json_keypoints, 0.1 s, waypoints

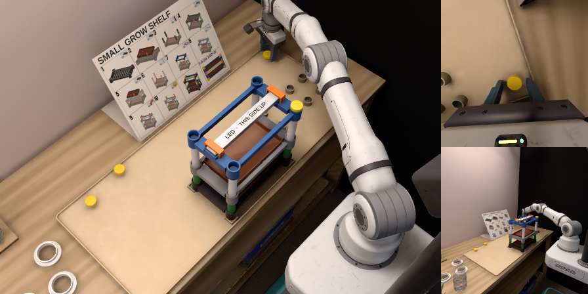R 715 -367 32, 0 0 -100, 97 -26 0, 50. Base. Camera -27 625 1286, 39 -40 -83, -71 -70 0
{"arm": {"points": [714.5, -367.8, 151.9, 680.9, -358.4, 31.9, 748.3, -376.1, 31.9]}, "base": [0.0, 0.0, 0.000]}

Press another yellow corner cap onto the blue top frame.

{"arm": {"points": [714.1, -368.8, 153.3, 695.8, -362.4, 33.3, 733.2, -372.1, 33.3]}, "base": [-0.3, 0.0, 0.000]}
